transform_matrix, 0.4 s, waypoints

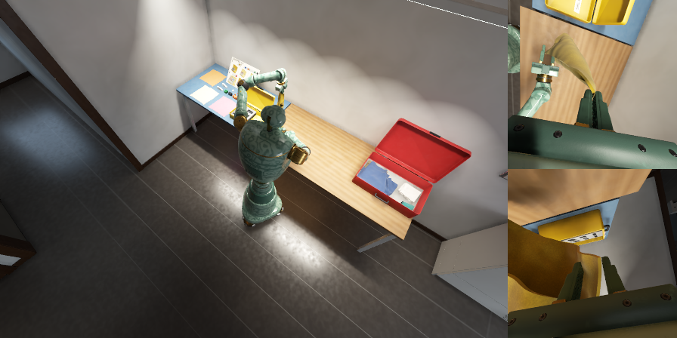R 441 187 155, 8 94 -34, -100 9 1, 31. L 515 185 561, 34 -2 -94, 94 0 34, 3. Base. Camera -803 -467 1720, 42 30 -86, 59 -81 1
right matrix: -0.042 -0.996 0.079 0.441 -0.341 0.088 0.936 0.187 -0.939 0.012 -0.344 0.155; gripper: 0.031
left matrix: 0.005 0.939 0.344 0.515 1.000 0.000 -0.016 0.185 -0.015 0.344 -0.939 0.561; gripper: 0.003
base: 0.000 0.000 0.000

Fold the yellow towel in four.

right matrix: -0.043 -0.996 0.080 0.441 -0.346 0.090 0.934 0.186 -0.937 0.012 -0.348 0.155; gripper: 0.023
left matrix: 0.008 0.939 0.344 0.515 1.000 -0.002 -0.016 0.185 -0.014 0.344 -0.939 0.562; gripper: 0.001
